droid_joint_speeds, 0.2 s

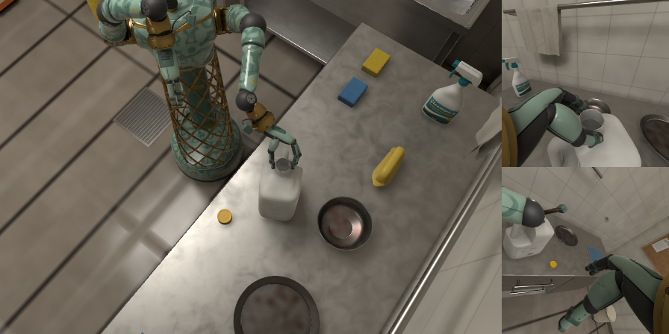R joints 153 -6 68 43 -55 -94 45, 395 13 1295, 0 0 -100, 100 0 0, 81, tips 13 -10 103, 18 89 104, 3 90 105. L joints 138 12 21 68 -82 -53 143, 593 267 1161, 71 -8 -70, -11 -99 0, 37, tips 13 -13 105, 18 -63 106, 4 -62 106. Torso joints 719. Camera 994 134 2188, -37 4 -93, 13 99 -1

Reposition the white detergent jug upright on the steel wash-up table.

[0.00, 0.02, 0.00, 0.02, 0.00, 0.00, 0.00, 0.00, 0.000, 0.000, 0.000, 0.000, 0.000, 0.000, 0.000, 0.000, 0.000, 0.00, -0.01, 0.00, 0.00, 0.00, -0.01, 0.00, 0.73, 0.005, -0.059, -0.023, -0.004, 0.089, -0.018, 0.000, 0.003, -0.011, 0.000]
